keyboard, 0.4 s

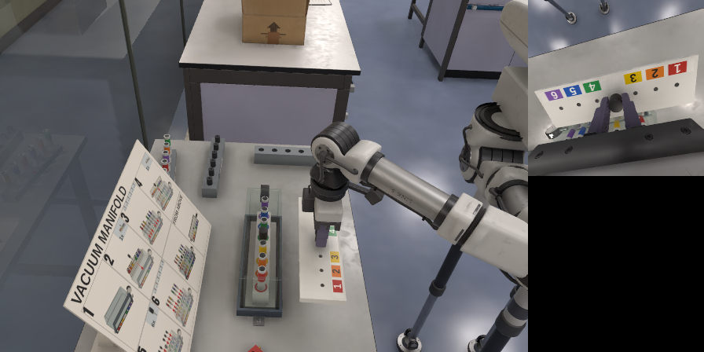R 137 656 607, 1 100 0, -4 0 -100, 21. Base. Camera 827, 2 64 77, 100 -3 0

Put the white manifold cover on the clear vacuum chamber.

> a76 r11 w43 q1 x21
